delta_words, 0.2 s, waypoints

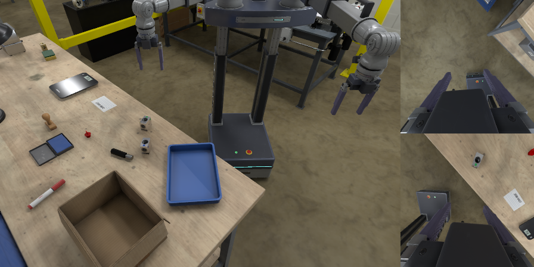R -213 529 970, 0 100 0, -100 0 2, 80. L 511 529 663, 0 100 0, -100 0 -2, 80. Camera 1663, 0 69 72, 100 0 0

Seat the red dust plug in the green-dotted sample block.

R left 39 near 28 tipnear 1 cw 7 tipleft 1 close 40 L left 1 near 1
